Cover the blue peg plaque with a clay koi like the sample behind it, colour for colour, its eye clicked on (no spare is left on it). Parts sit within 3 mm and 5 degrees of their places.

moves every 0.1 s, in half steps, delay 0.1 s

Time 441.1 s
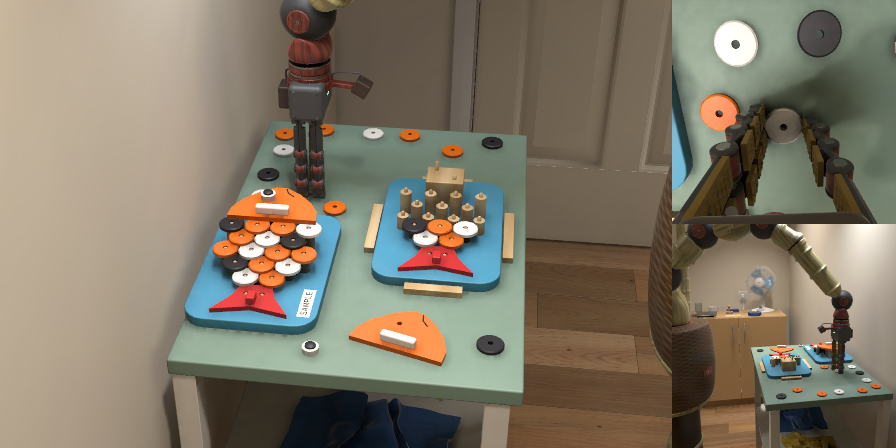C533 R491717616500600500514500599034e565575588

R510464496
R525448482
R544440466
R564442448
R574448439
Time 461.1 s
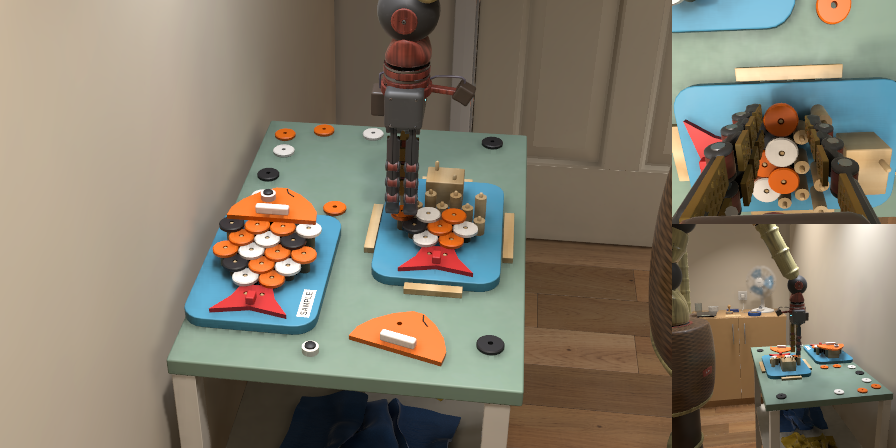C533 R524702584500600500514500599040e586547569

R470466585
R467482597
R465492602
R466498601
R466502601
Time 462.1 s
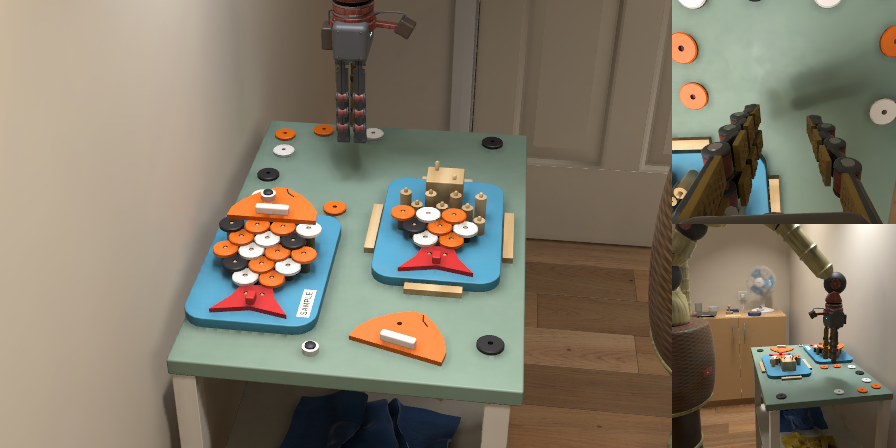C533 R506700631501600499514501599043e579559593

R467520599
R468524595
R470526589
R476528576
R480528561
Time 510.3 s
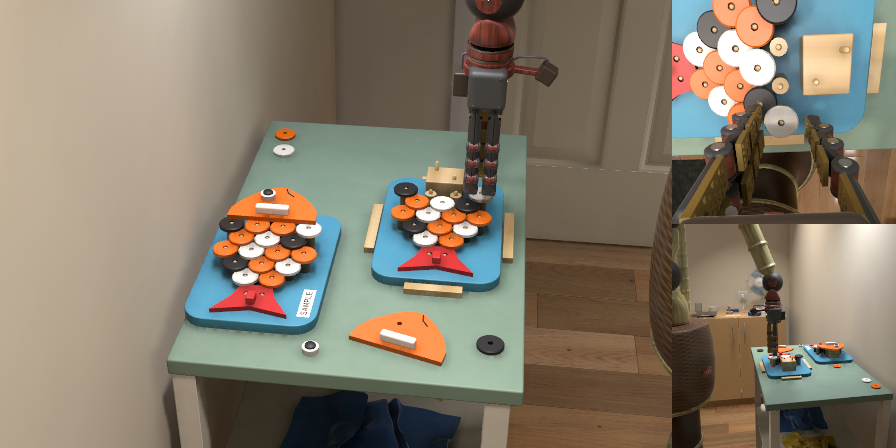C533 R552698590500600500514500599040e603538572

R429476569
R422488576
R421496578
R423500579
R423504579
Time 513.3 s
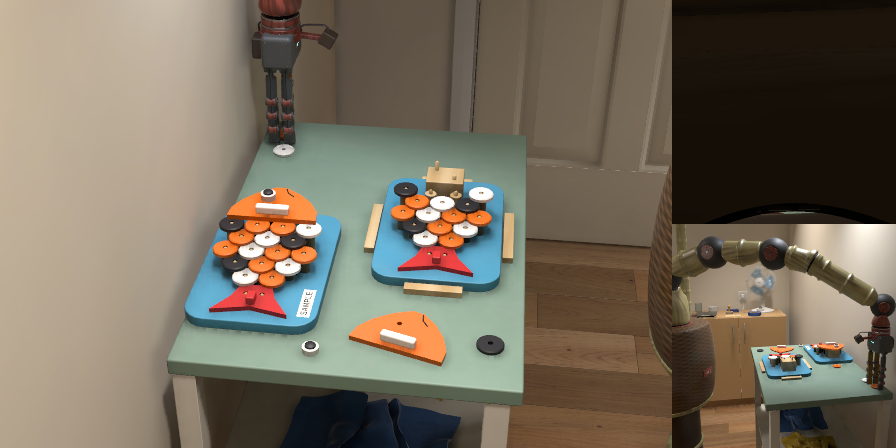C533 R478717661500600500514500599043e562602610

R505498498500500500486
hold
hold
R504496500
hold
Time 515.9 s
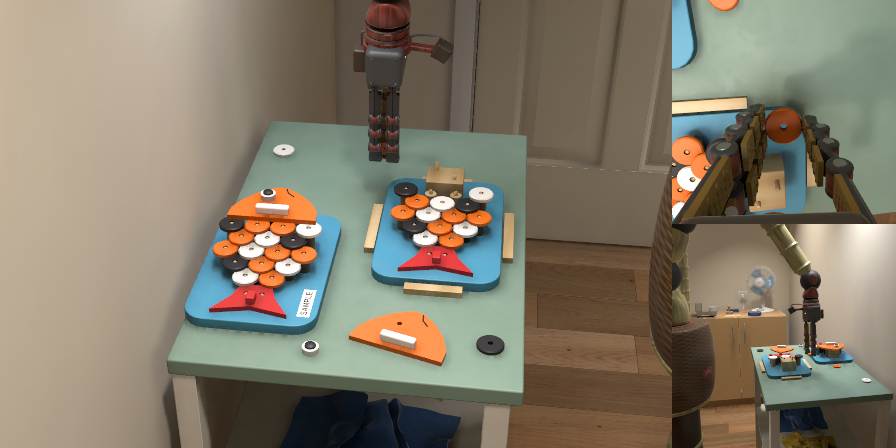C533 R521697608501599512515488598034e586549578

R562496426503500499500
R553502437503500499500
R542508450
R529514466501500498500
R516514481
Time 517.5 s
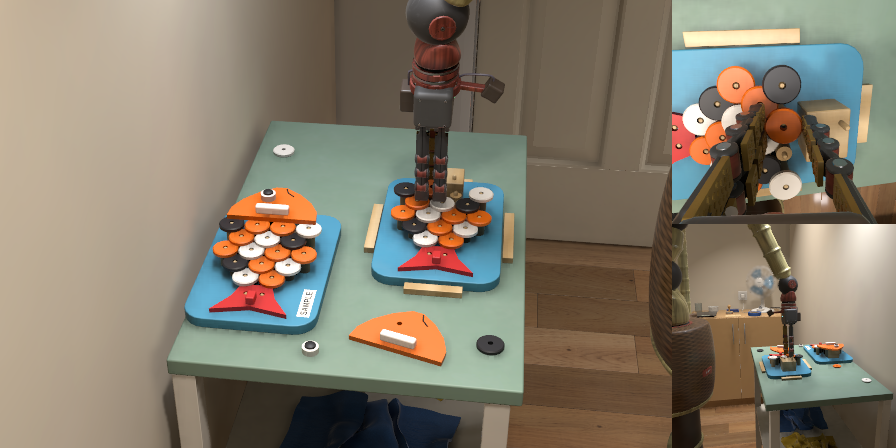C533 R535703590502599514514485598034e592545568

hold
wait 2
R503498499500500500510
R503498499500500500506
hold
hold
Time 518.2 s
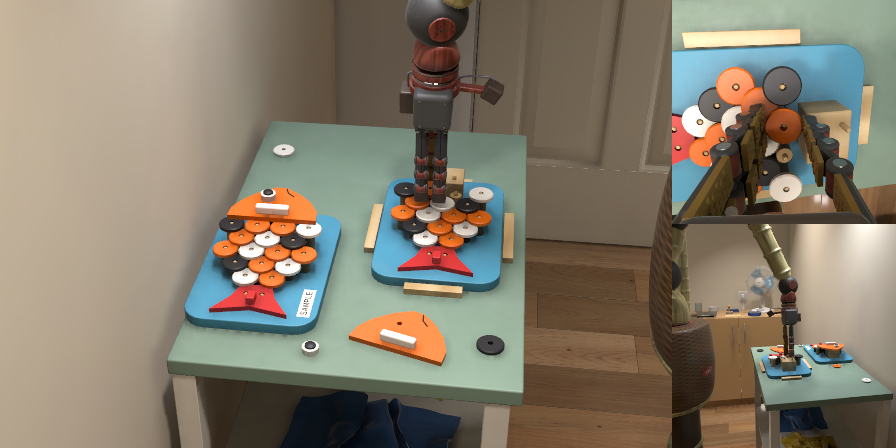C533 R535703590502599514514485598035e591546568

R503494499
R502480501
R497466501499504502500
R478452506499520504503
R454448512497538503500
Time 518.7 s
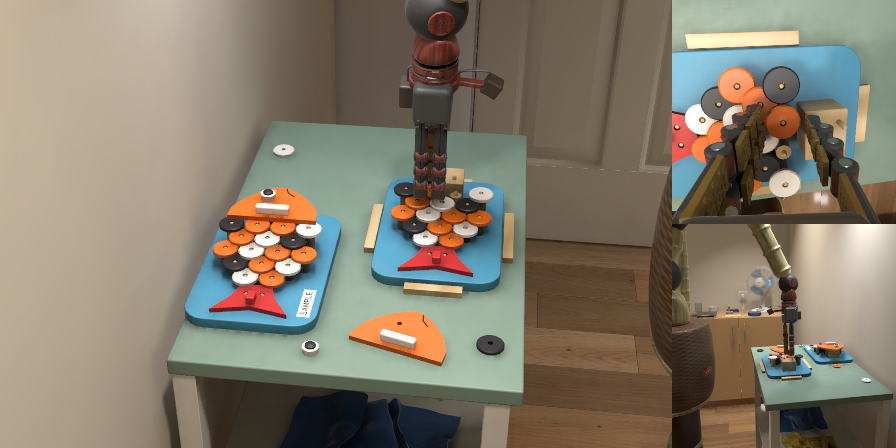C533 R535700590502599514515486598040e593544567

R428454518496554505500
R416466520494564504500
R412478521493568506500
R409486522493568508500
R412496521494568509500
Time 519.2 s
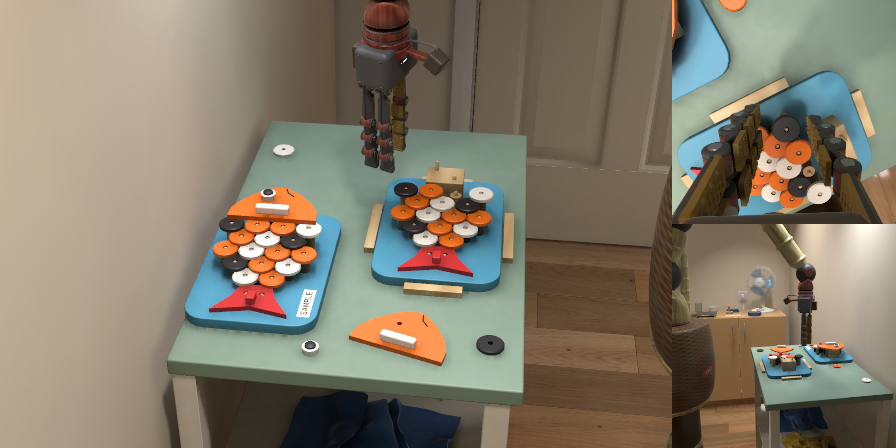C533 R517691594504599509558490581043e588545570

R412506521495570507500
R412522521495568507500
R414538521494566509500
R428556518494556509500
R447566513495542507500
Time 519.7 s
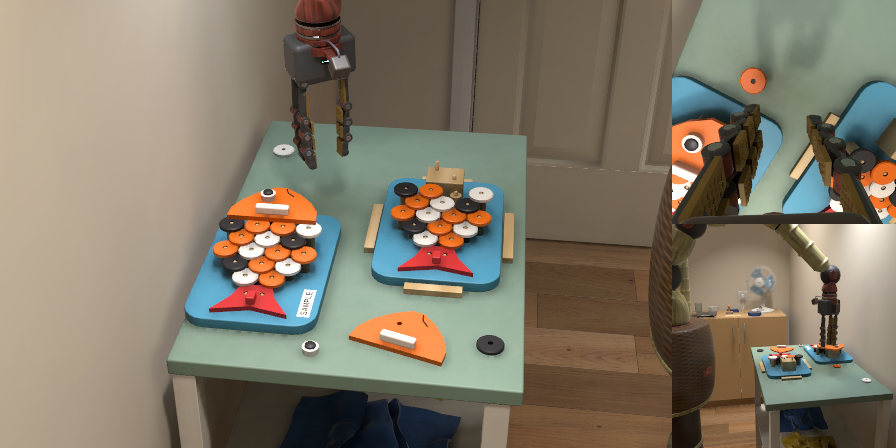C533 R494695600503600502594497535043e574559576

R468566509498526506500
R483558504500516504500
R496546500
R500532500
R502516501
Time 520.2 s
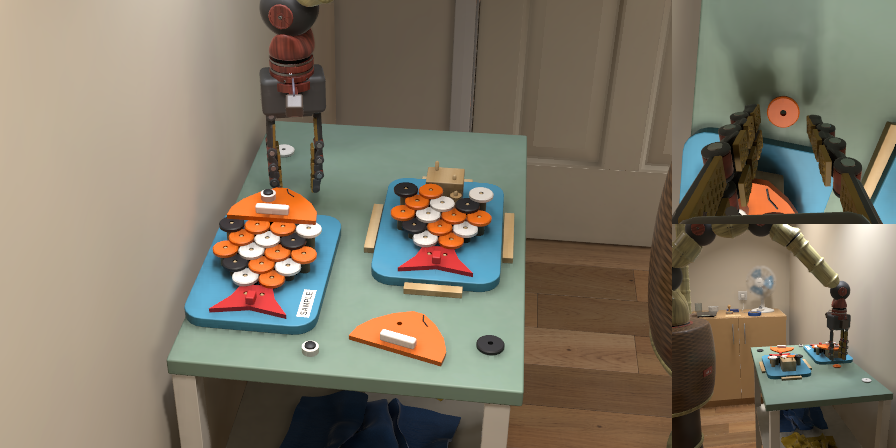C533 R485710602501600500599499511043e565572579

R502504501499500502500
hold
hold
R504506501
R505516504
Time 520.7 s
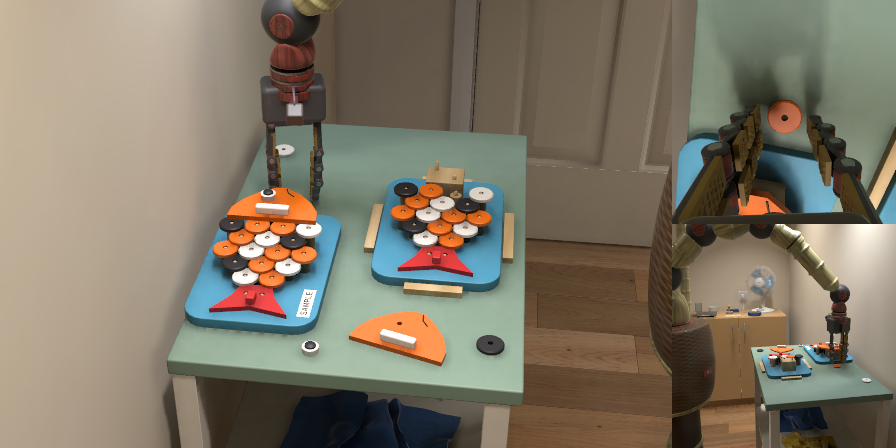C533 R485713602500600500599500511043e564574579

R505520504
R504516501
R503506499
R503502499500500500486
hold
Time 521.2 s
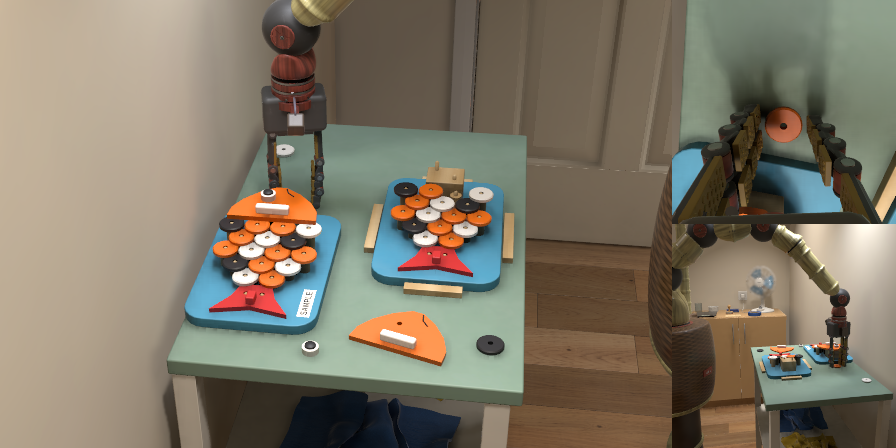C533 R485717602500600500599500512043e563577580

hold
hold
hold
hold
hold
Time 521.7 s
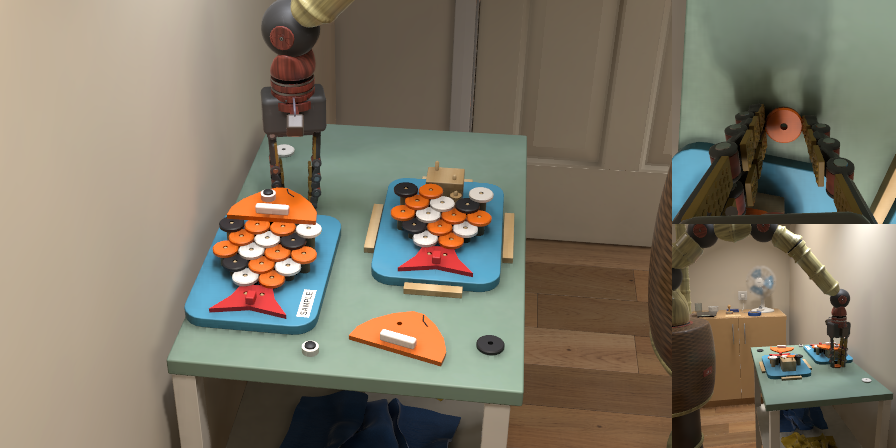C533 R485717602500600500599500512034e563577580

hold
R504494500
R506478500500498500500
R512460498502494501500
R533440494503480499500
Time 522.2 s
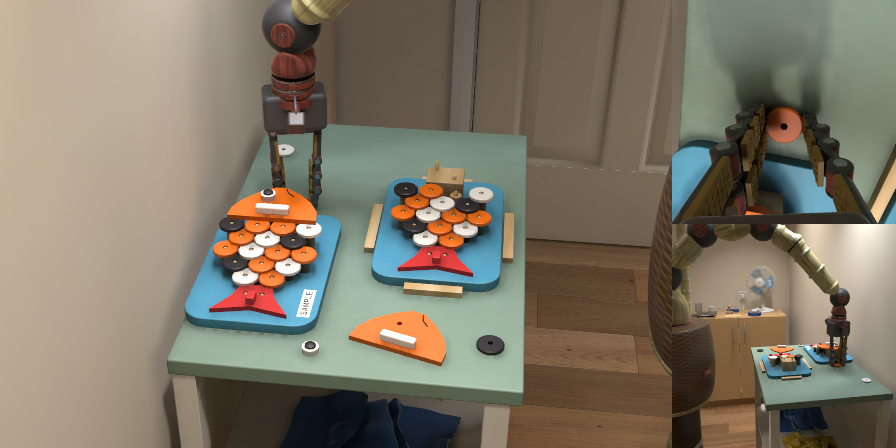C533 R485715602500600500599500512034e563576580

R560434485503466497500
R584436480504450495500
R600446478505440493500
R609456475506432491500
R614464475508430490500
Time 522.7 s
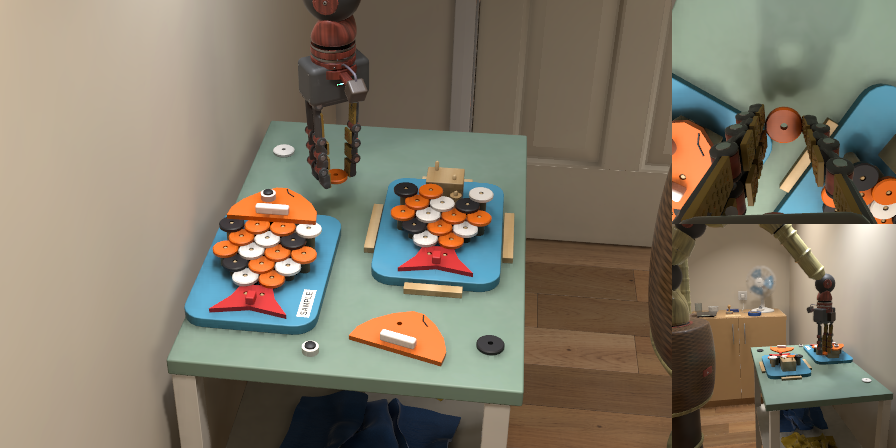C533 R503701598501600504588497548034e575559576

R616474474508428490500
R616480474506428491500
R614488475506430491500
R609496477506434491500
R593506479506444491500
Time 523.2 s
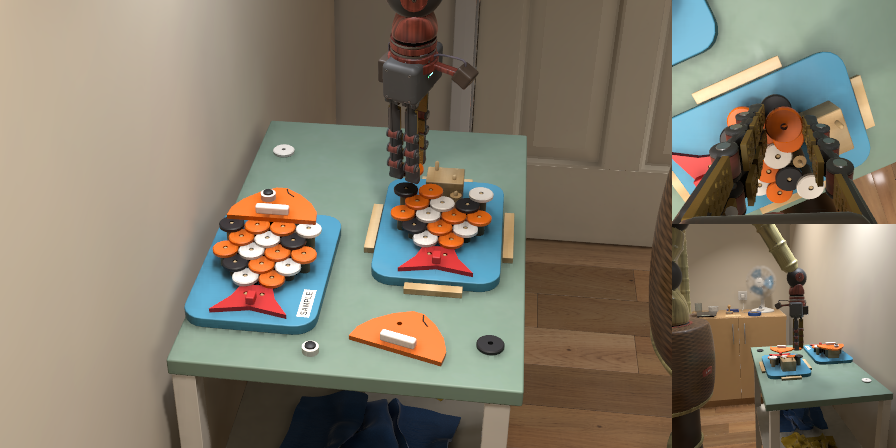C533 R530696592502599511543489589034e592544569

R574512482505454493500
R548518489503470497500
R530520495501484498500
R514512497501494498500
hold
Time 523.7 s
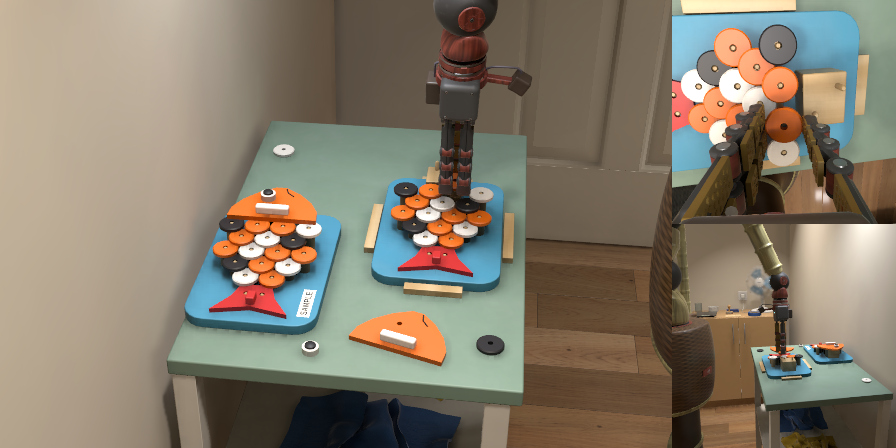C533 R544700589502599514515485598034e598541566

hold
hold
hold
R504504501
R504508501
R504512500
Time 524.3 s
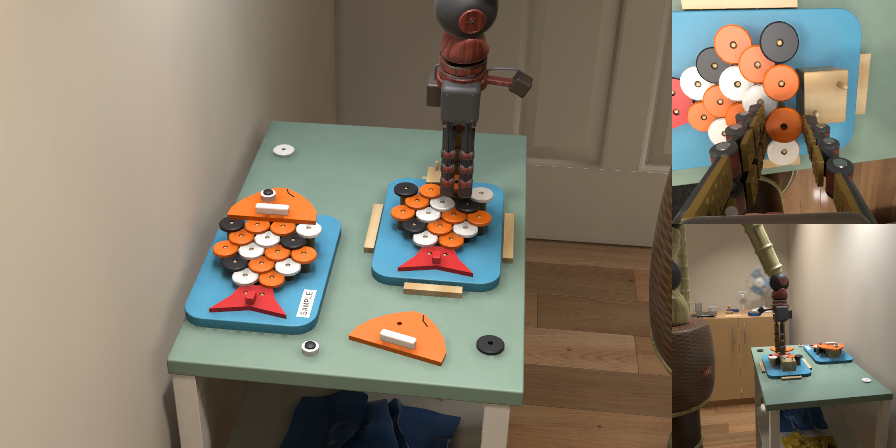C533 R544700589503599515514485598034e598541566

R503510499
R503508499
R502506501
hold
hold
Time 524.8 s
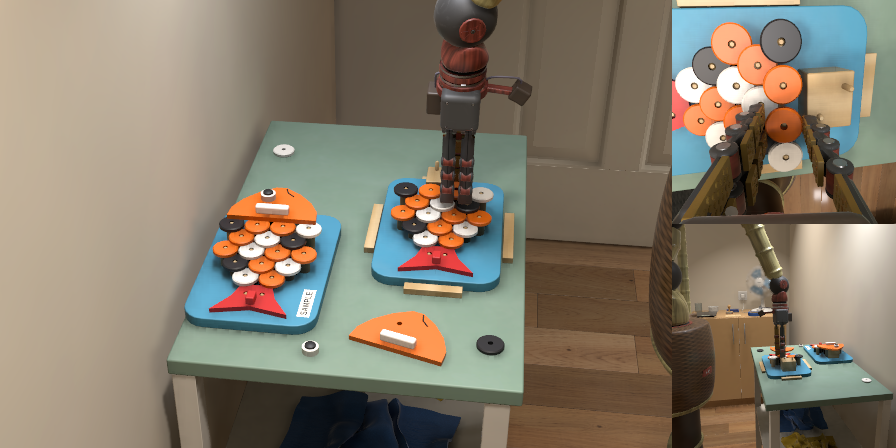C533 R544703589503599515515485598034e596543567

hold
R503498499499500502510
R503498499499500502506
hold
hold
hold
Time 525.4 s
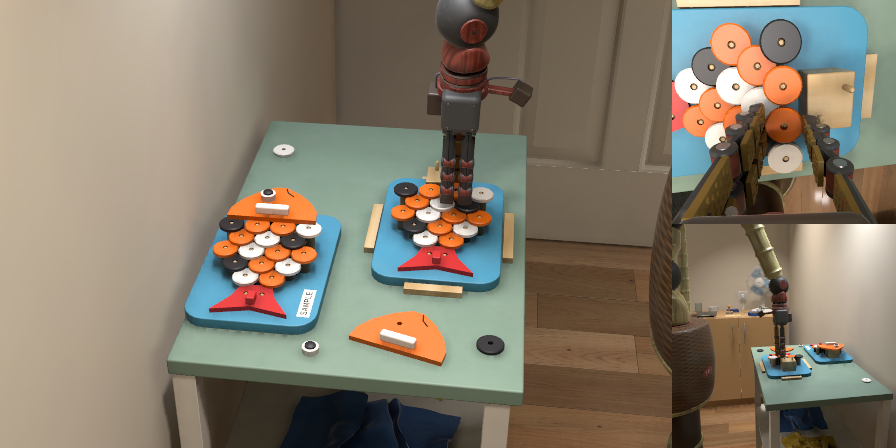C533 R544703589502599514515485598034e596543567

hold
R504494501
R503480499
R501466492500500500484
R491462464497504501500
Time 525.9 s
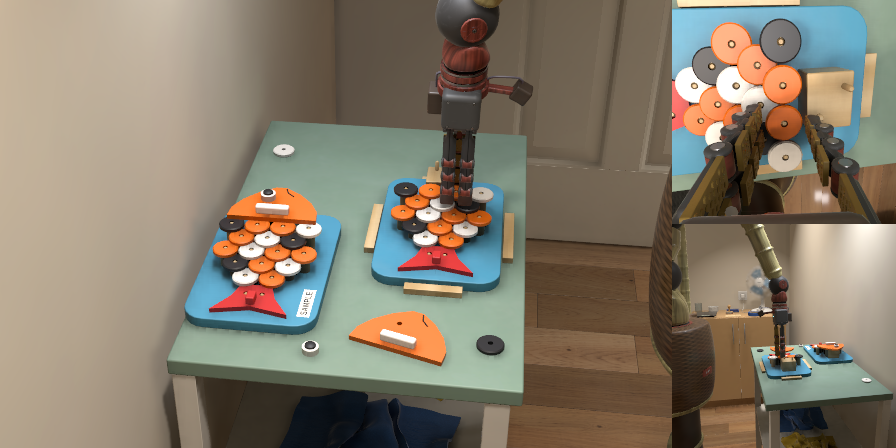C533 R544702589502599514515485598040e597542567

R484470433496510500500
R475482406495514502500
R471492396493514501500
R469500390493514501500
R468504392493514501500
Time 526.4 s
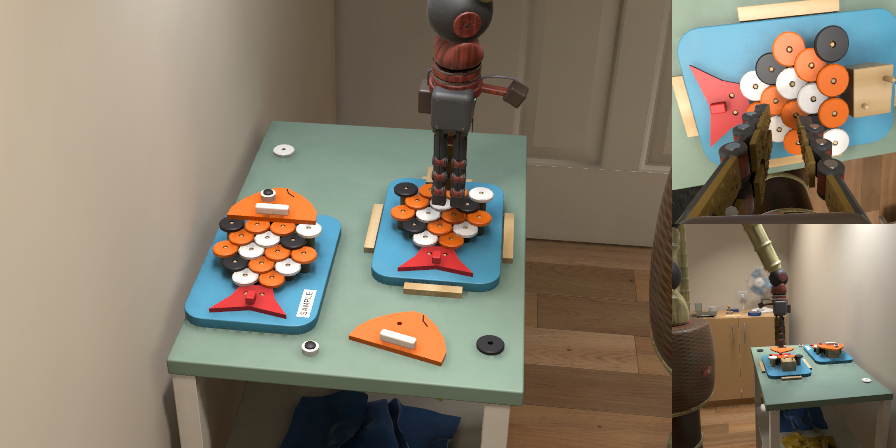C533 R539696572502599512523488597024e598539558

R471510391490516503500
R471514391490516503500
R471518391490514503500
R470522393492514503500
R472524398492514503500
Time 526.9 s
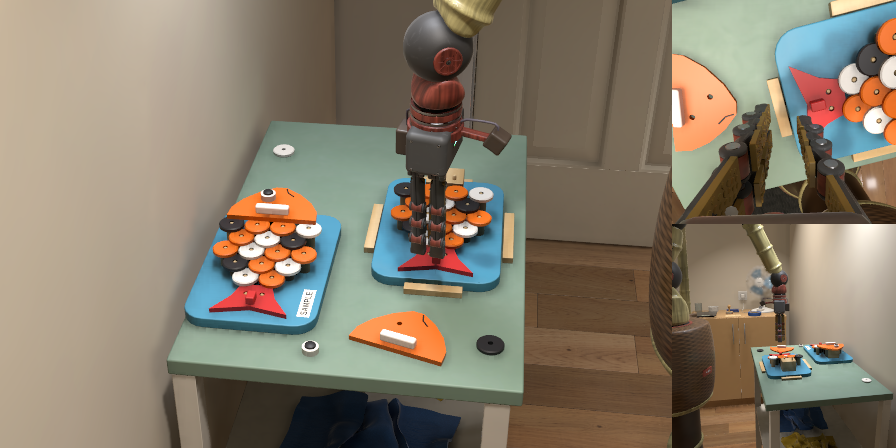C533 R531699545502600506535494594024e592543547

R475526408492514503500
R479528423492512503500
R483530439493508501500
R490528461495504502500
R496522479
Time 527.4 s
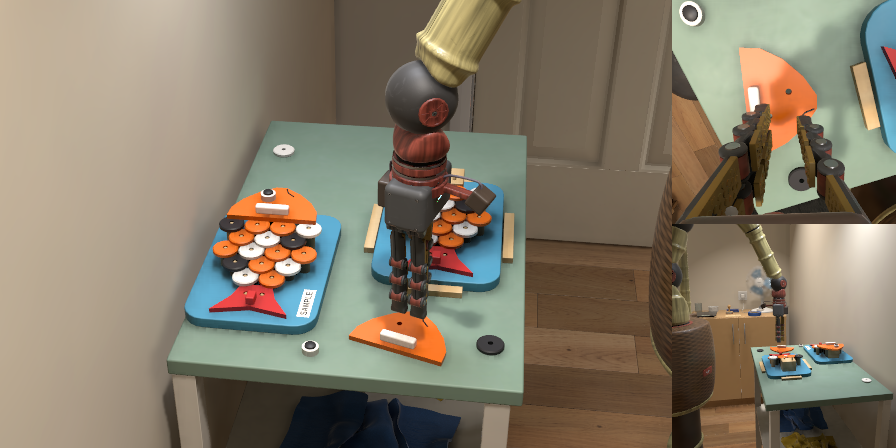C533 R525706523501600501545498590024e586551537

R500512494497502501500
hold
hold
hold
R495492496500498500500
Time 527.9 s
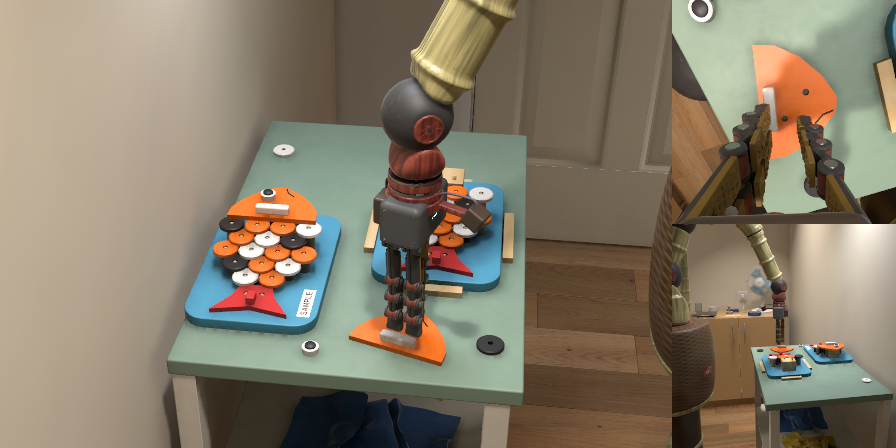C533 R523709520500600500546500589024e584553535

R489488491
R483494489502496501500
R485508490502496501500
R492520493499496502500
R499524497
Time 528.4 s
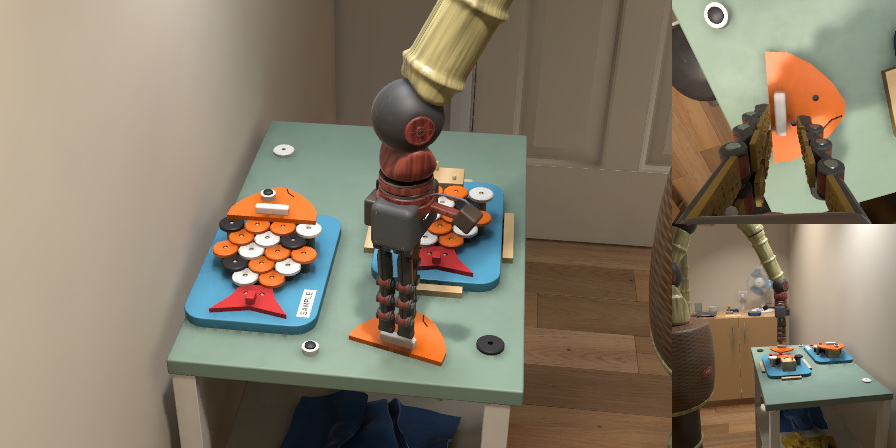C533 R520709519500600501544499590024e582554534

R504526501
R502520501
R503512499
R503504499
hold
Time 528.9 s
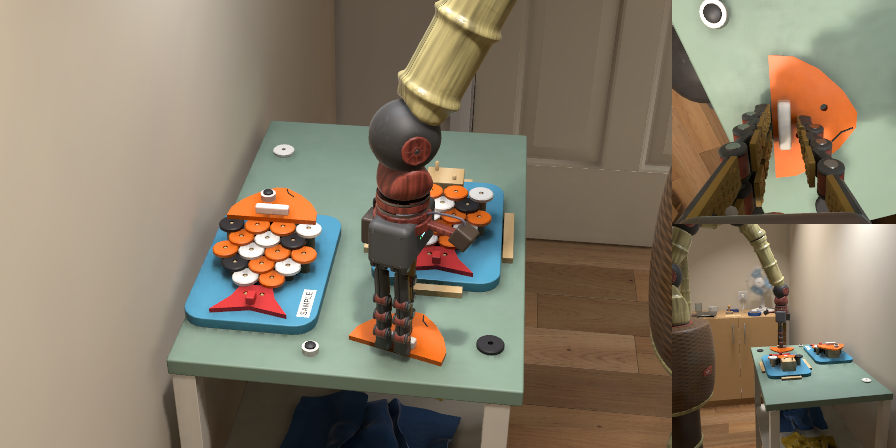C533 R520715518500600500543500590024e579558533

R502498501500500500476
hold
hold
hold
hold
